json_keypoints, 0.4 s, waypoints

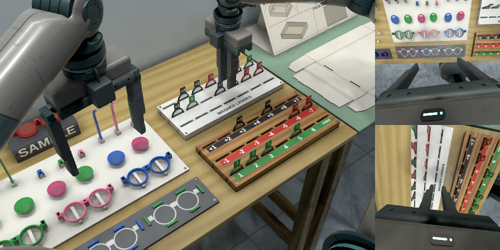R 643 -186 91, -1 0 -100, -99 11 1, 26. L 511 247 263, 0 0 -100, 0 -100 0, 128. Base. Camera 49 437 771, 56 -45 -70, -66 -75 -5
{"right": {"points": [644.0, -186.2, 211.5, 665.4, -188.6, 91.2, 619.7, -183.4, 91.8]}, "left": {"points": [511.5, 247.1, 383.3, 511.4, 173.2, 263.2, 511.3, 321.2, 263.4]}, "base": [0.0, 0.0, 0.000]}

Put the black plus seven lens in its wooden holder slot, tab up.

{"right": {"points": [693.6, -209.7, 169.5, 716.5, -212.4, 49.5, 670.7, -207.1, 49.5]}, "left": {"points": [511.1, 247.2, 383.6, 511.0, 173.3, 263.5, 511.0, 321.3, 263.7]}, "base": [-0.2, 0.0, 0.000]}
